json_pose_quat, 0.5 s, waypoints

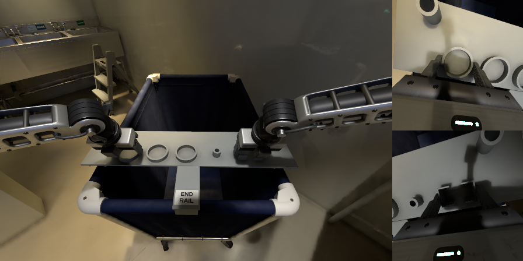R 451 -173 94, 34 -1 -94, -2 -100 0, 78. L 458 222 93, 36 0 -93, -1 -100 0, 71. Base. Head 0 42. Camera 124 0 484, 74 0 -67, 0 -100 0
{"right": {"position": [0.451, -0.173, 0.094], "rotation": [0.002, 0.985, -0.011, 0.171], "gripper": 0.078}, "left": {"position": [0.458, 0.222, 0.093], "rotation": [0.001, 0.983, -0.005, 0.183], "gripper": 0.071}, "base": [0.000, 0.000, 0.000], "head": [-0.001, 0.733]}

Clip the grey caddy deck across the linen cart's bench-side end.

{"right": {"position": [0.449, -0.173, 0.061], "rotation": [0.003, 0.984, -0.006, 0.178], "gripper": 0.068}, "left": {"position": [0.457, 0.222, 0.061], "rotation": [0.000, 0.982, 0.000, 0.189], "gripper": 0.061}}
